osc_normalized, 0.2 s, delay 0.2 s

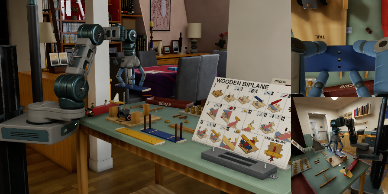R 382 389 179, 6 8 -100, -15 99 7, 70, tips 0 -45 157, 48 0 157, 0 44 157, -45 0 157. Base. Camera 850 -1364 470, -21 96 -20, 98 22 0

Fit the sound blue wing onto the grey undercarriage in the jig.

[-0.023, -0.264, 0.099, 0.041, -0.022, -0.012, 0.31, 0.000, 0.000, 0.000, 0.000, 0.000, 0.000, 0.000, 0.000, 0.000, 0.000, 0.000, 0.000, 0.000, 0.000, 0.000]
